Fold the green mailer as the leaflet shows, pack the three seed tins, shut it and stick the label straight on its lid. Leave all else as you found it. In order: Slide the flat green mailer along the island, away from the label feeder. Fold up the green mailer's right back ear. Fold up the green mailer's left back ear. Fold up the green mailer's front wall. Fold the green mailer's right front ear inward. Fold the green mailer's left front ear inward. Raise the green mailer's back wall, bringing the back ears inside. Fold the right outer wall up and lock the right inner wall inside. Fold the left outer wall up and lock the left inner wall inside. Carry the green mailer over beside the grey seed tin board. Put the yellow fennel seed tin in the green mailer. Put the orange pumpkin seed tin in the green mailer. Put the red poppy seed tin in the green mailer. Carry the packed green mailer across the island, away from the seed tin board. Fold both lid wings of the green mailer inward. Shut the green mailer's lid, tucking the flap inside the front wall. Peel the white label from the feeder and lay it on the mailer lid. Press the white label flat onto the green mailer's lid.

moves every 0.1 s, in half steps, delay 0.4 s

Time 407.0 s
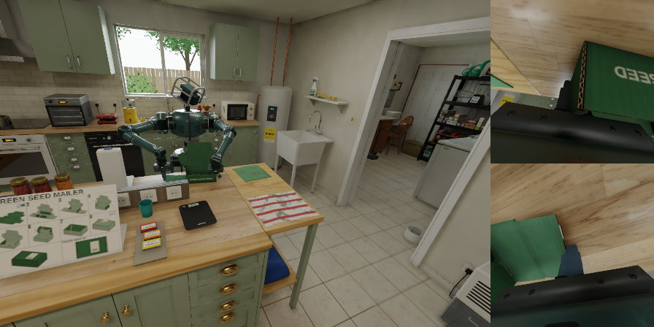C524 R365688575515599503404515477000e291612601 L451686600488582556402500479009e477609634

R527464514531502463500
R531466515537504466526
R541468520539508469500
R550470525538508473529
R552470527532506486500
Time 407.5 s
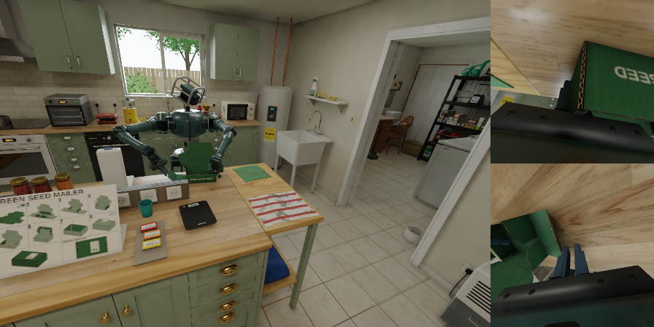C524 R371677578552583520418555486011e282616607 L451686600488582556402500479009e477609634

R552472524526502499518
R558478522515500503500e533490474
R564484519506500500504 L498514507
R558494516
R550502510
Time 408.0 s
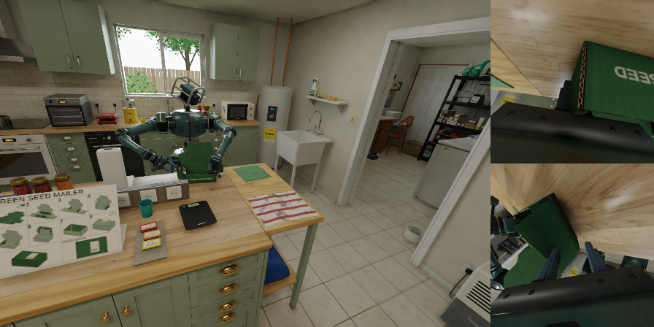C524 R385667585567562541429569511056e286620605 L451686600488582556402500479009e477609634

R529504504
hold
hold
hold
hold
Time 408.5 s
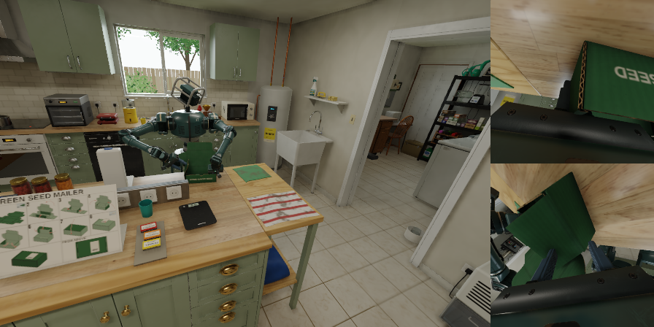C524 R397666589567562541429569512060e294619600 L451686600488582556402500479009e477610635

R522512505
R540520510500500503497
R539522509500500506500
R527520504498496510500
R521520500494490524500
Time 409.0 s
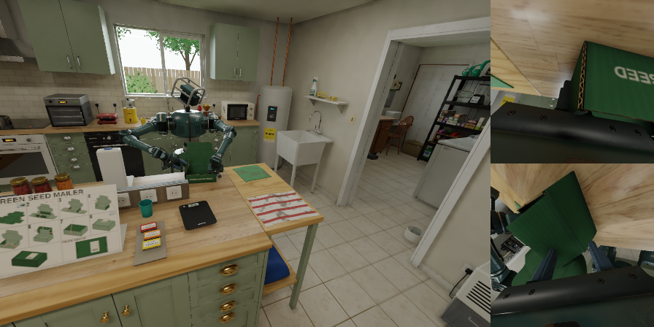C524 R398666589567562541429569512060e295619599 L451686600488582556402500479009e477610635

R516520497493484538500
R509522495491482545500
R505524493489482543493
R502524493491484539500
R501524492491486536489
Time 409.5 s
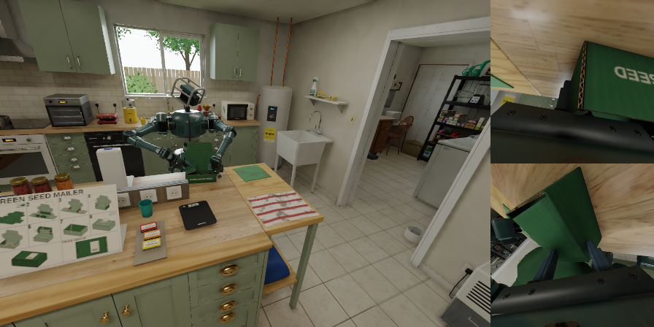C524 R405672591549576543415553502057e308616594 L451686600488582556402500479009e477610635

R499522490494486534500
R502522490496488529490
R498522491496488527490
R499522490498488525505
R495530488507482539504
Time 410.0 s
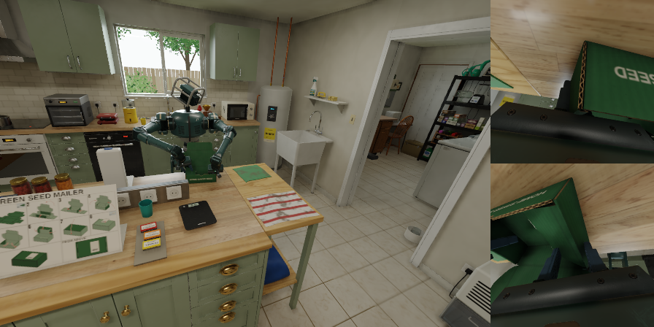C524 R405676590517589542404524488044e327609591 L451687600488582556402500479009e477610635

R489534491516476550486
R488520495524480540500
R489504496527492522471
R489498496519500504500
R492498499509506492460
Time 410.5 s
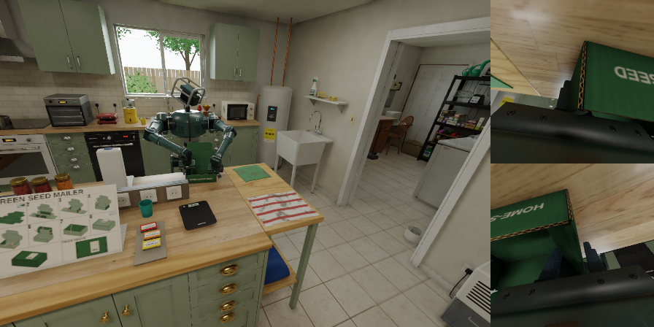C524 R403682588480587546404492473043e350612593 L451687600488582556402500479009e477610635

R494498500504514483490
R498500501503516482490
R503500500502510487490
R502500499502504496474
hold
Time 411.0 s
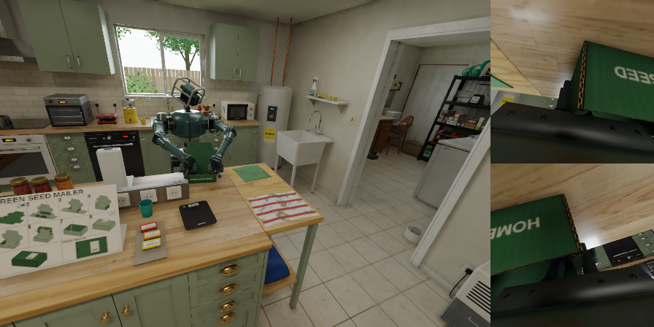C524 R401682588482579559403496475026e352617594 L451686600488582556402500479009e477610635

hold
hold
hold
hold
R502514499500498500507
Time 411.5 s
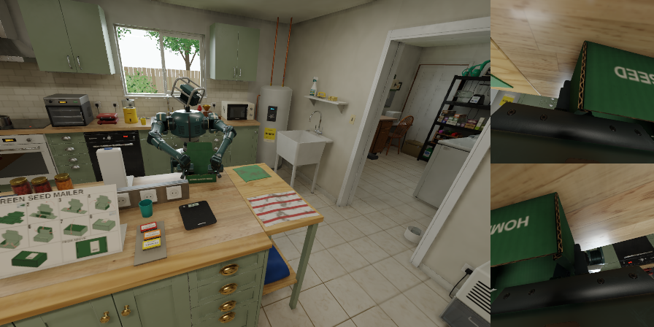C524 R401682588486579560402500478008e348617593 L451686600488582556402500479009e477610635

R499526498
R497536497
R497544497501500502510
R499542498
R497532500
R496534501
R497536503
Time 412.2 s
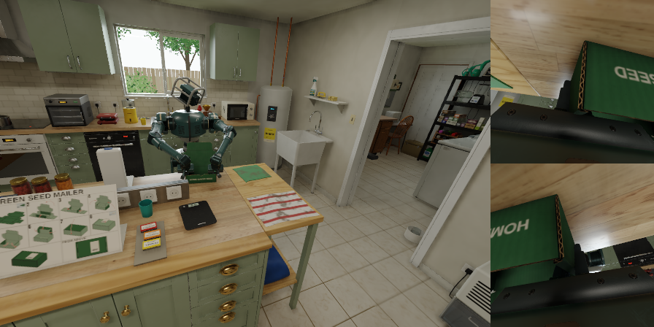C524 R401685588487580559403500478018e348619593 L451687600488582556402500479009e477610635

R495538504510498505492
R495538504
R494538505
R494534505516498507496
R494520508
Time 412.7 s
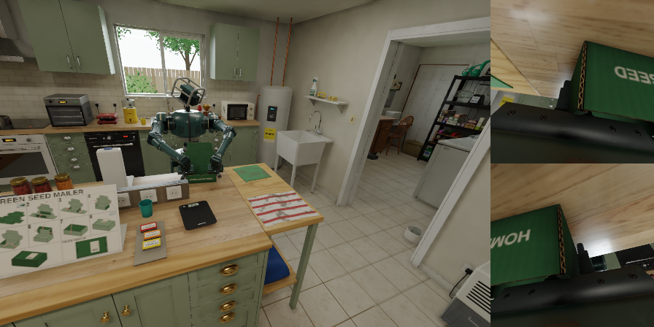C524 R401686587488583555402501478019e347618593 L451687600488582556402500478009e476610634

R494508508
R495506507
R496506508
hold
hold
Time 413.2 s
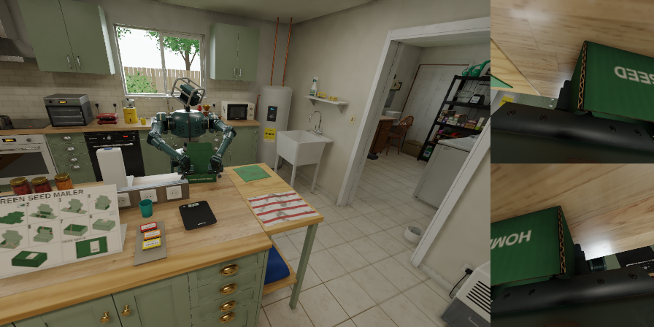C524 R401686587488583555403500478010e347618593 L451686600487581557402500478009e477610634

R496510508511500504509 L499516508507502502513
hold
hold
R497512503
R497510503507498502500 L501508502
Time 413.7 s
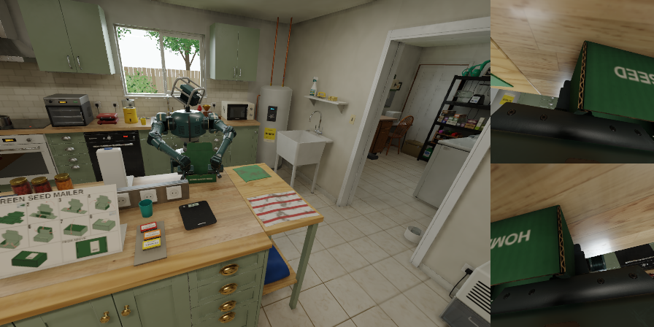C524 R401686587487582556403500478010e347618593 L451686600487581557402500478010e476610634

R498500501504498502500 L506470479
R500490500496498501500 L511424454
R500486494476500494500e471454490 L520390444496500498500
R500486487460500490500 L528384455483498496540
R502490487457500489500 L536400480471498493540
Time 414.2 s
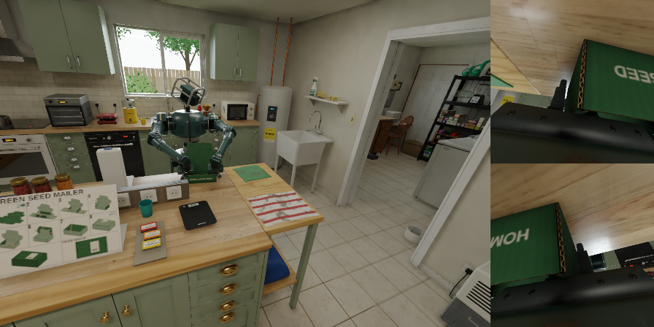C524 R401685588487581557403500477018e347618593 L451686600488581558402500479022e475610634

R505498488462500493500 L538422505463498490540e571402563
R504500486468500493500 L537432516458496488540e576404580
R501500486464500491500 L539428525453496488540e577412600
R503500485457498489500 L544420533443496485540
R502500487463498490482 L546416539436496483535
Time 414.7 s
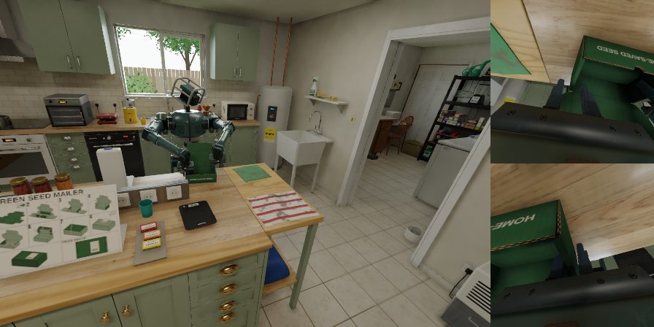C524 R402683585493595530403499477018e339605591 L459657590491591542402501478045e481591639

R502500496481500496500 L545420538433496483500
L540432532432496482500e567504638
L534442521432496482500e557530622
L523460512446496486500
L507482505474498494500
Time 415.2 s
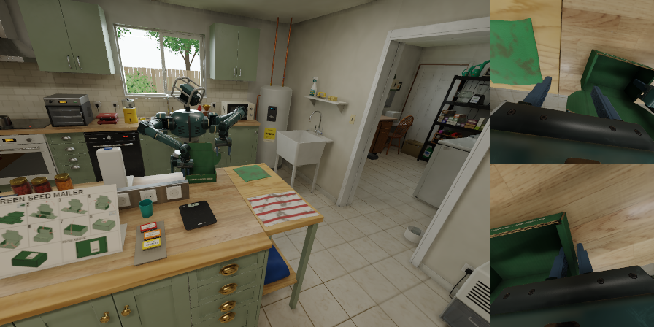C524 R403682582500600500403500477010e334597592 L470638598503600494404502473085e501573673

hold
hold
hold
hold
hold
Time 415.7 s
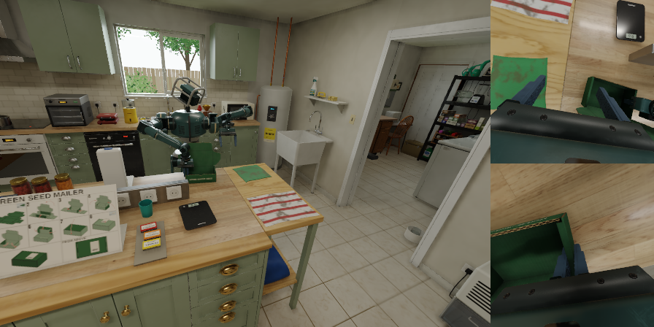C524 R403682582500600500403500477009e334598592 L476626602515586451405499470098e509578692

hold
L498500501
hold
L500500500
hold
R500500500
R500490500
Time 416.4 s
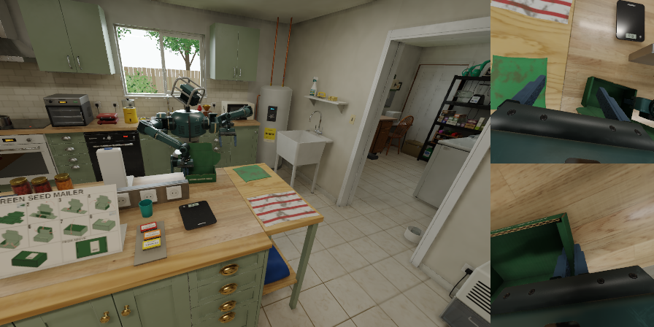C524 R402682582500600500403500477009e334598592 L476627602515587452405500470098e509578692

R502474499
R502448499
R500426500
R490416501
R480416501502498499500
R459430501
R439444502500496500500
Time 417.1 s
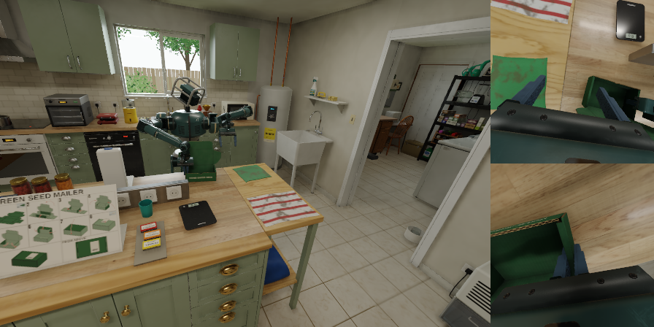C524 R402672582499600499403499477009e333592593 L476627602515587452405500470098e509578692

R427460504500494500500
R424472504
R426480502503496500500
R432484503503494500500
R440486504
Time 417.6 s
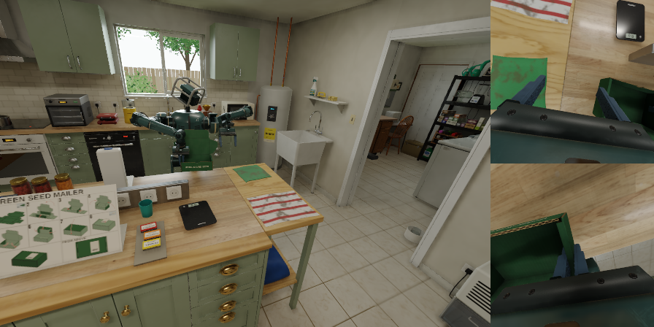C524 R392655582500600499403500475009e318584596 L476627602515587452405500470098e509578692

R452488502501496502500
R472492500
hold
R500500500500500500500
hold
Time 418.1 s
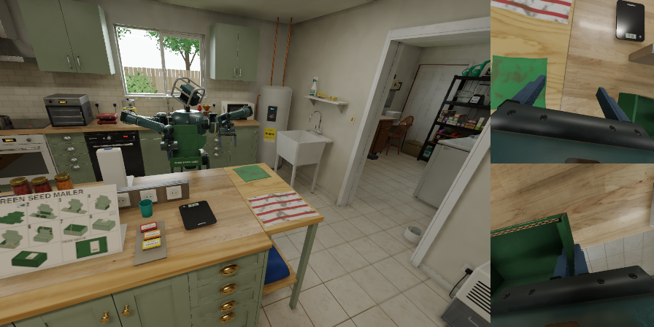C524 R372650583500600500405500470009e301584601 L476627602515587452405500470098e509578692

hold
hold
R500500503e500492503
hold
R498498501
hold
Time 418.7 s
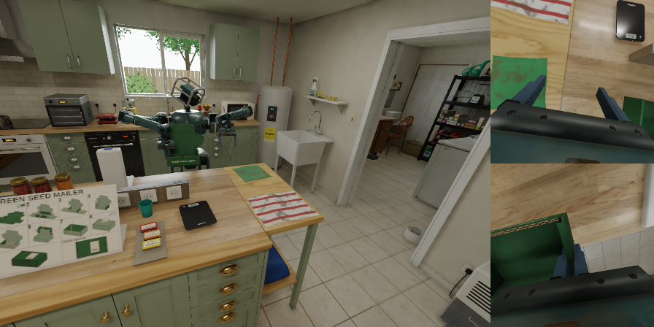C524 R371650583499600500405499469009e300584601 L476627602515587452405500470098e509578692

hold
hold
B500500502
B500500506
B500501513
B501502521
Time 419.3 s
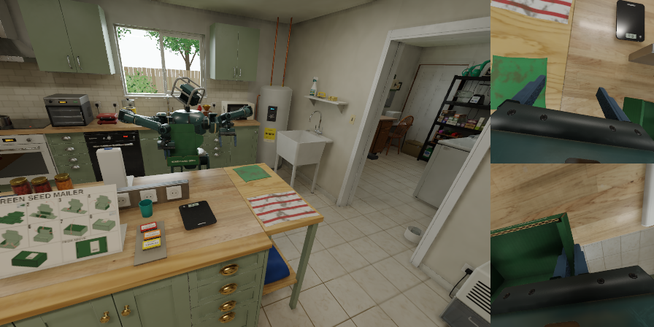C524 R371650583499600500405499469009e300583602 L476627602515587452405500470098e509578692

B501503528
B501504534
B501505540
B502505547
B502505553
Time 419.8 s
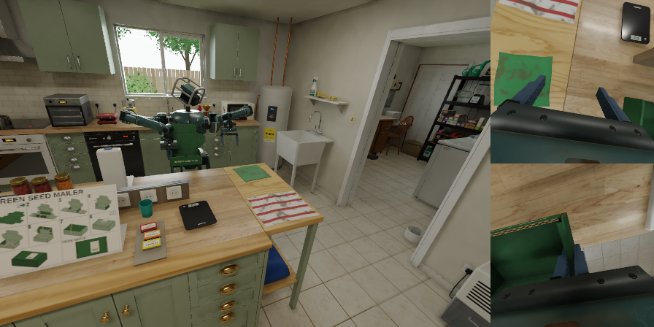C524 R380650583499600500407499463009e306583597 L483627609518587453407500463098e510578699

B502506559
B502507564
B502507567
B502507572
B502508576
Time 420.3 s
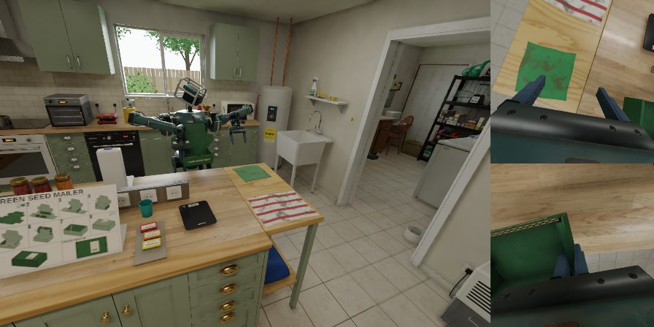C524 R406650585499600500416499445009e329583585 L502627631527587458416500446098e510578723

B502509579
B502509580
B502509583
B502508583
B502508584
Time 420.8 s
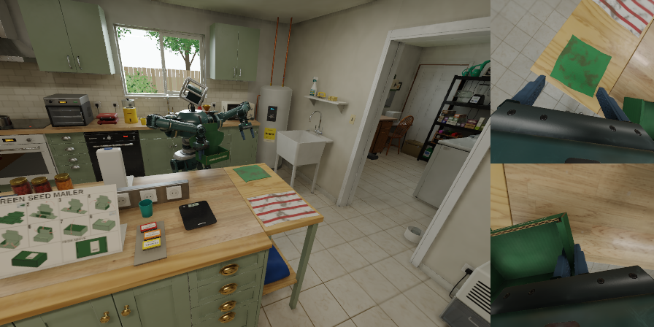C524 R440650597499600500435499424009e365583576 L520627668537587467434500425098e503578758

B502509585
B502509584
B503509582
B503508581
B502508578
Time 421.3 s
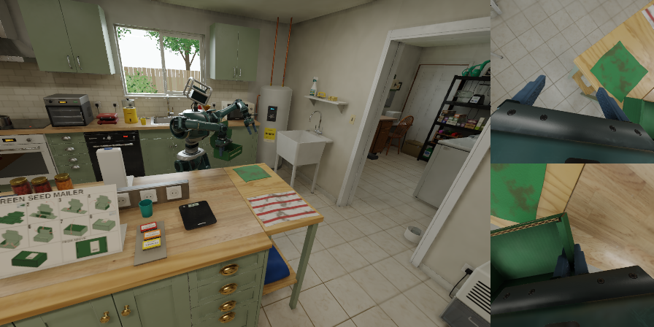C524 R470650618499600500459499409009e409583578 L526627709545587479458500409098e482578794

R500500500502500499500 B502508576
B502508572
B502507568
B502507563
B502506558
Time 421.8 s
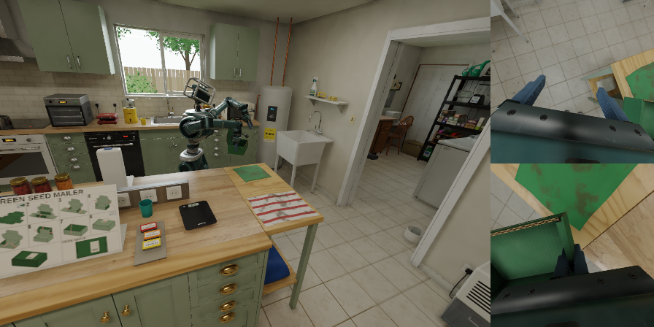C524 R495650649500600500488500401009e447583592 L521627752550587493487500401098e454578820

B501505553
B501505547
B501504541
B501504534
B501503527
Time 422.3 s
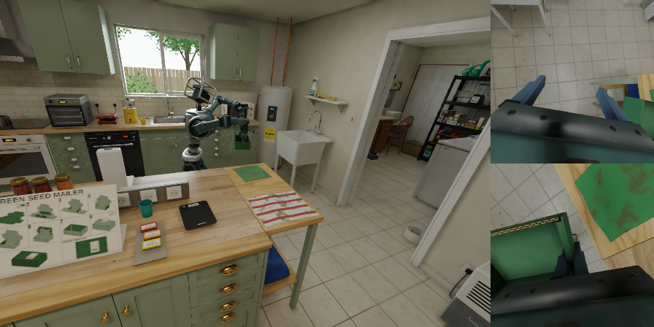C524 R506650677500600500511500401009e474583611 L508627784550587505510500401098e427578834

B501502521
B501501514
hold
B502501501
B508502501
